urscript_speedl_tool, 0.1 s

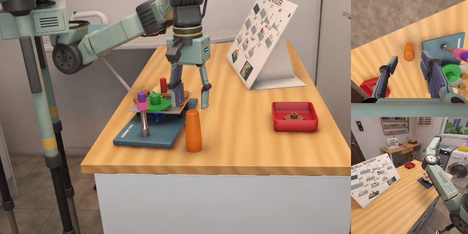R 15 344 894, 0 100 0, -88 0 47, 56. Base. Camera 473, -3 40 92, 100 6 0

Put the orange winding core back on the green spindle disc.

speedl(in_tool([0.003, -0.009, 0.089, 0.00, 0.00, 0.00]), a=5)
rq_move(135)
set_base([0.000, 0.000, 0.00])
